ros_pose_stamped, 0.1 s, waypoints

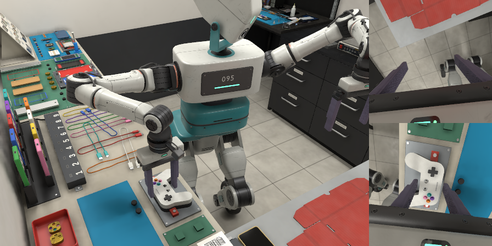R 421 -318 50, 0 0 -100, 22 -97 0, 69. L 429 313 176, 0 0 -100, 0 -100 0, 128. Base. Camera 1082 -444 766, -78 23 -57, 28 96 0
right_pose: {position: {x: 0.4211, y: -0.3176, z: 0.0496}, orientation: {x: 0.994, y: 0.113, z: 0.002, w: 0.000}}
right_gripper: {position: 0.0689}
left_pose: {position: {x: 0.4293, y: 0.3130, z: 0.1759}, orientation: {x: -1.000, y: 0.000, z: 0.000, w: 0.000}}
left_gripper: {position: 0.1280}
base: {forward: 0.0000, left: 0.0000, turn_left: 0.000}

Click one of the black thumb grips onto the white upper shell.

right_pose: {position: {x: 0.4209, y: -0.3188, z: 0.0675}, orientation: {x: 0.993, y: 0.120, z: 0.001, w: 0.001}}
left_pose: {position: {x: 0.4293, y: 0.3130, z: 0.1755}, orientation: {x: -1.000, y: 0.000, z: 0.000, w: 0.000}}
base: {forward: -0.0004, left: 0.0001, turn_left: 0.000}
